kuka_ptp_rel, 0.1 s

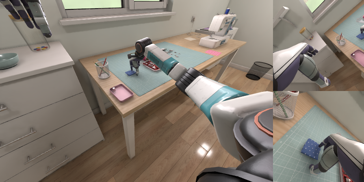R joints 62 46 -31 67 47 -73 13, 683 -441 798, -7 2 -100, 98 -17 -7, 43, tips 15 5 122, 15 89 122, 6 36 86, -9 31 79, -18 32 70. L joints 127 16 -79 93 82 -99 76, 522 -50 1134, 0 0 -100, -100 0 0, 93, tips 15 10 122, 21 -103 119, 4 -105 123, -13 -106 119, -28 -102 98. Torso joints 266. Camera 148 -51 1180, 60 -46 -65, -61 -79 0

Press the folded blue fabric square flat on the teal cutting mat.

R: GRIP(39.8)
R: SET_index({index_x 0.7, index_y -3.2, index_z 0.7})
